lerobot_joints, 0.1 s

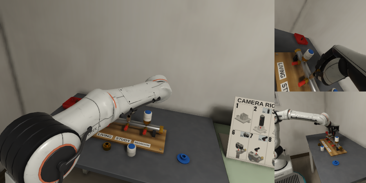R joints 32 9 91 35 68 -100, 673 -167 130, 27 10 -96, 85 44 28, 6, tips 22 53 176, 34 79 177, 9 80 177, -14 60 82, -31 59 74. Torso joints 223. Base. Camera -55 -201 595, 90 0 -44, 4 -100 8
{"j1.pos": 32.3, "j2.pos": 8.8, "j3.pos": 90.7, "j4.pos": 34.7, "j5.pos": 68.3, "j6.pos": -99.6, "grip.pos": 4, "thumb_x.pos": 21.6, "thumb_y.pos": 52.6, "thumb_z.pos": 175.7, "index_x.pos": 34.0, "index_y.pos": 78.7, "index_z.pos": 177.3, "middle_x.pos": 9.3, "middle_y.pos": 80.2, "middle_z.pos": 177.4, "ring_x.pos": -14.0, "ring_y.pos": 59.9, "ring_z.pos": 81.6, "little_x.pos": -31.0, "little_y.pos": 58.7, "little_z.pos": 74.2, "t1.pos": 223.0, "forward.pos": 0.0, "left.pos": 0.0, "turn_left.pos": 0.0}

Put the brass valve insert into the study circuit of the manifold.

{"j1.pos": 29.4, "j2.pos": 10.4, "j3.pos": 85.5, "j4.pos": 23.9, "j5.pos": 70.1, "j6.pos": -91.7, "grip.pos": 0, "thumb_x.pos": 22.4, "thumb_y.pos": 55.5, "thumb_z.pos": 175.4, "index_x.pos": 33.3, "index_y.pos": 77.1, "index_z.pos": 176.6, "middle_x.pos": 9.1, "middle_y.pos": 77.3, "middle_z.pos": 175.9, "ring_x.pos": -14.1, "ring_y.pos": 60.2, "ring_z.pos": 81.7, "little_x.pos": -30.5, "little_y.pos": 58.7, "little_z.pos": 74.3, "t1.pos": 223.0, "forward.pos": -0.1, "left.pos": 0.0, "turn_left.pos": 0.0}
